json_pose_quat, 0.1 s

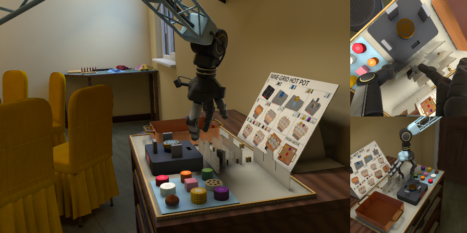R 764 -84 135, -1 20 -98, 82 57 10, 49, tips 0 -37 176, 30 123 158, 0 35 178, -30 125 157. Camera 254 -1009 424, 40 89 -23, 90 -42 -4
{"arm": {"position": [0.764, -0.084, 0.135], "rotation": [0.053, -0.458, -0.883, -0.086], "gripper": 0.049, "thumb": [0.000, -0.037, 0.176], "index": [0.030, 0.123, 0.158], "middle": [0.000, 0.035, 0.178], "ring": [-0.030, 0.125, 0.157]}}

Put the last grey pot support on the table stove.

{"arm": {"position": [0.779, -0.093, 0.133], "rotation": [0.069, -0.339, -0.935, -0.085], "gripper": 0.050, "thumb": [0.000, -0.038, 0.176], "index": [0.030, 0.125, 0.157], "middle": [0.000, 0.036, 0.178], "ring": [-0.030, 0.124, 0.157]}}
